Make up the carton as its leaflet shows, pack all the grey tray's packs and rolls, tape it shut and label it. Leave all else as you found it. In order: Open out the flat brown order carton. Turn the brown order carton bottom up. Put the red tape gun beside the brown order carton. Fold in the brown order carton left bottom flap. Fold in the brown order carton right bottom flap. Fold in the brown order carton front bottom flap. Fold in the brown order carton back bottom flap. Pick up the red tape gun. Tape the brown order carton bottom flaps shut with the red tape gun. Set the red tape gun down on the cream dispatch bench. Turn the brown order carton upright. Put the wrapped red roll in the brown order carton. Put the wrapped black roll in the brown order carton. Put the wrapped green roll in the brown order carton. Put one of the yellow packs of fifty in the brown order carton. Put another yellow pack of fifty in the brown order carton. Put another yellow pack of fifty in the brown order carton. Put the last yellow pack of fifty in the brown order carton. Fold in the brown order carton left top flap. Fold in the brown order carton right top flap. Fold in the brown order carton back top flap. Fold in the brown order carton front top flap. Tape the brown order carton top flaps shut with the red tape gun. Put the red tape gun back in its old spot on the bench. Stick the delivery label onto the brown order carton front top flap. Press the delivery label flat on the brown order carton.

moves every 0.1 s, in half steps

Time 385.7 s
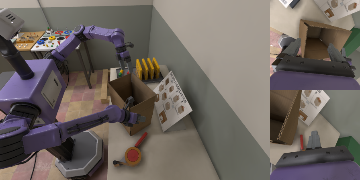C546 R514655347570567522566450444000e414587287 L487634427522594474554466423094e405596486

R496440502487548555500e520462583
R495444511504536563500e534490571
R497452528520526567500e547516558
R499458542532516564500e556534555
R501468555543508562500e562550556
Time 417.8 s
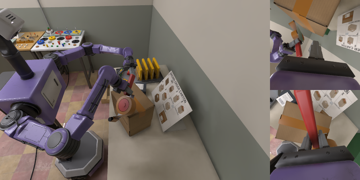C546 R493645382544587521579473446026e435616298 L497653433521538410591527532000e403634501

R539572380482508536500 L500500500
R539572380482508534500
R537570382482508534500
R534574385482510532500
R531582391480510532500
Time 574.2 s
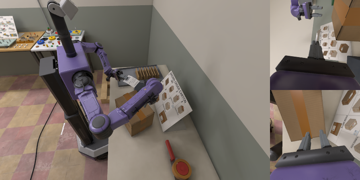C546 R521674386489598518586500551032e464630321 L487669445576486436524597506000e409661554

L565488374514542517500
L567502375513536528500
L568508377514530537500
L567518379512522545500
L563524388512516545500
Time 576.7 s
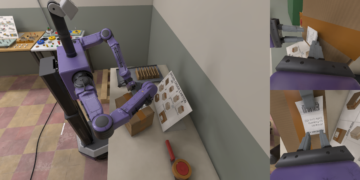C546 R515688394489598518586500551032e465631322 L505690412543557430470582549000e445609509

R497532507
R498522504
R499512502
hold
hold
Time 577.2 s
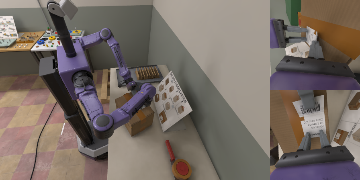C546 R515692395490598518586500551032e466631322 L505690412542558430470581550000e445609508

L500494500498500499512
R500510500500500500500 L499490502
L493490510
L488494521
L480496533
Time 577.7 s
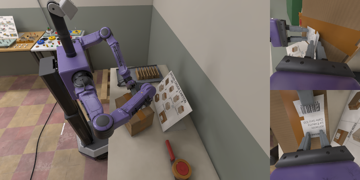C546 R515692395490598517586500551032e466631322 L503688414542557430471582549012e444608510

R499508502 L474496547
R497500505 L463486565
R493490515 L455476578
R482490529 L449460586
R477494540 L446452587
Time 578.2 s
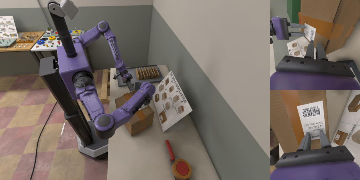C546 R513691398490598518586500551032e466631323 L494683431542557430470582549012e437602525

R479508532 L461462559
R488516516 L481482526
R498516504
R503510499
R499500502
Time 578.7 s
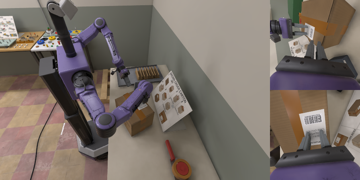C546 R511692402490598518586500551032e468631324 L490679436542557430471582549012e431598532

R496492509
R486492526
R478496538
R479508532
R488516516
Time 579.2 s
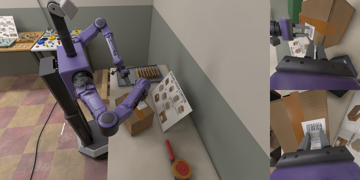C546 R508692407490598518586500551032e470631326 L490679436542557430470582549012e431598532

hold
R499510502
R497500505
R491492514
R483492527
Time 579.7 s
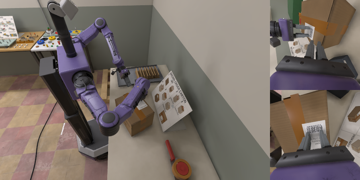C546 R507691409490598518586500551032e471631326 L490679436542557430470582549012e431598532

R479496536
R482508529
R490516517
R496514505
R500508500 L502500501500500500538
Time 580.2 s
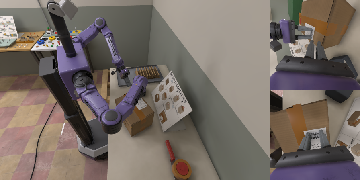C546 R504692413490598518586500551032e474630328 L490679436542557430471582549012e431598532

R503490495 L498494508
R509462486502500501518 L492484516
R516424474 L485472524
R520394465500500500500 L479462530
R522376457 L479460532
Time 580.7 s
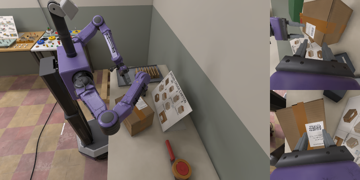C546 R507677408490598518586499551050e471629326 L487674441542557430470582549050e426595536

R524376458 L482466529
R517414473 L489480519
R509458486
hold
hold
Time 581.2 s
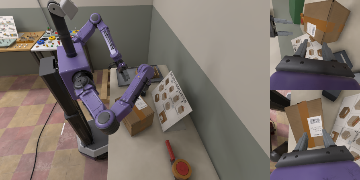C546 R510663404489598518586500551050e470627325 L486670444542557430470582549050e421592539

hold
hold
hold
hold
hold
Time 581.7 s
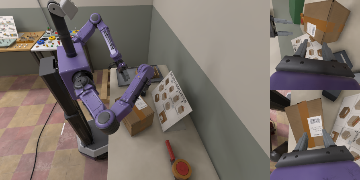C546 R510663404489598518586500551050e470627325 L485670444542557430470582549050e421592539

hold
hold
hold
hold
hold
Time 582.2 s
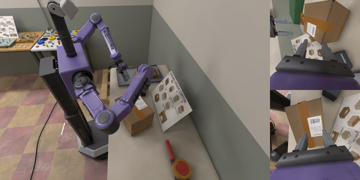C546 R510663404489598518586500551050e470627325 L486670444542557430470582549050e421592539

done
